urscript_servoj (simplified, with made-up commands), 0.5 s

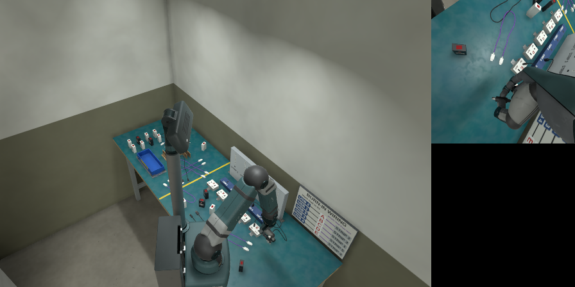R joints -34 38 125 8 -86, 405 193 183, 40 -46 -80, -33 74 -59, 0, tips 17 35 107, 19 55 110, 6 46 62. Torso joints 819. Base. Camera 25 -674 1617, 7 76 -65, 100 -8 1
servoj([-0.5924, 0.6632, 2.1848, 0.1453, -1.5008])
rq_move(255)
set_thumb([0.017, 0.035, 0.107])
set_index([0.019, 0.055, 0.110])
set_middle([0.006, 0.046, 0.062])
set_torso([0.819])
set_base([0.000, 0.000, 0.0000])

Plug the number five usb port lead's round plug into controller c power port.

servoj([-0.6197, 0.5896, 2.3239, -0.2319, -1.2988])
set_thumb([0.020, 0.049, 0.099])
set_index([0.022, 0.040, 0.099])
set_middle([0.006, 0.046, 0.061])
set_base([0.000, 0.000, -0.0001])
